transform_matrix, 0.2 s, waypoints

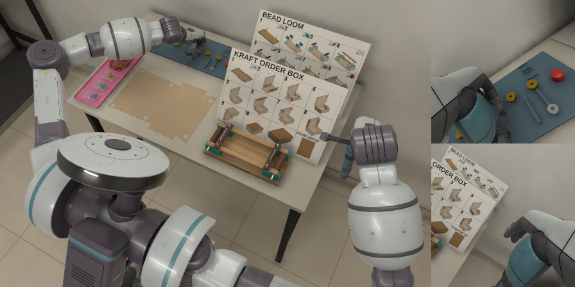R 546 -478 1126, 0 1 -100, 100 0 0, 119, tips 21 -14 152, 30 130 154, 6 130 155. L 924 252 828, 0 0 -100, -100 4 0, 2, tips 24 -41 133, 27 -73 135, 9 -55 84. Base. Camera -93 -442 2068, 45 28 -85, 47 -88 -5
right matrix: 0.000 1.000 -0.002 0.546 1.000 0.000 0.007 -0.478 0.007 -0.002 -1.000 1.126; gripper: 0.119; thumb: 0.021 -0.014 0.152; index: 0.030 0.130 0.154; middle: 0.006 0.130 0.155
left matrix: -0.039 -0.999 0.001 0.924 -0.999 0.039 -0.004 0.252 0.004 -0.001 -1.000 0.828; gripper: 0.002; thumb: 0.024 -0.041 0.133; index: 0.027 -0.073 0.135; middle: 0.009 -0.055 0.084
base: 0.000 0.000 0.000

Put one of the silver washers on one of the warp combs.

right matrix: 0.000 1.000 -0.001 0.546 1.000 0.000 0.007 -0.478 0.007 -0.001 -1.000 1.127
left matrix: -0.145 -0.989 -0.005 0.901 -0.989 0.145 -0.004 0.244 0.004 0.004 -1.000 0.876; gripper: 0.000; thumb: 0.024 -0.043 0.132; index: 0.027 -0.070 0.134; middle: 0.009 -0.055 0.085
